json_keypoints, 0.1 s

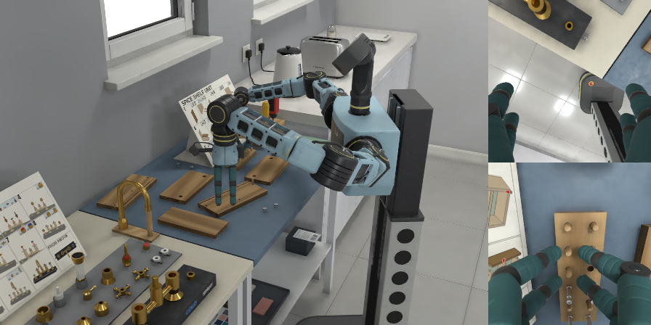R 403 -559 874, 0 0 -100, -89 45 0, 16, tips 19 -16 131, 19 16 131, -19 15 131, -19 -16 131. L 473 329 1146, 0 0 -100, 0 -100 0, 112, tips 19 66 131, 19 -66 131, -19 -66 131, -19 66 131. Base. Camera 470 1685 1869, -3 -90 -43, -100 4 0
{"right": {"points": [403.4, -559.0, 993.9, 419.0, -566.7, 873.9, 387.1, -550.5, 874.0], "thumb": [18.6, -15.6, 130.8], "index": [18.6, 16.4, 130.9], "middle": [-18.6, 15.3, 130.8], "ring": [-18.6, -16.2, 130.9]}, "left": {"points": [472.7, 328.8, 1265.7, 472.6, 263.1, 1145.7, 472.6, 394.8, 1145.8], "thumb": [18.6, 66.1, 131.0], "index": [18.6, -66.1, 131.0], "middle": [-18.6, -66.1, 131.0], "ring": [-18.6, 66.1, 131.0]}, "base": [0.0, 0.0, 0.000]}

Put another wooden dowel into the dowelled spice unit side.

{"right": {"points": [404.3, -559.6, 981.0, 420.2, -567.5, 860.9, 388.1, -551.1, 861.0], "thumb": [18.6, -15.8, 130.8], "index": [18.6, 16.5, 130.7], "middle": [-18.6, 15.7, 130.9], "ring": [-18.6, -16.3, 130.7]}, "left": {"points": [472.7, 328.9, 1265.7, 472.7, 263.0, 1145.7, 472.7, 394.7, 1145.7]}, "base": [-0.2, -0.1, 0.000]}
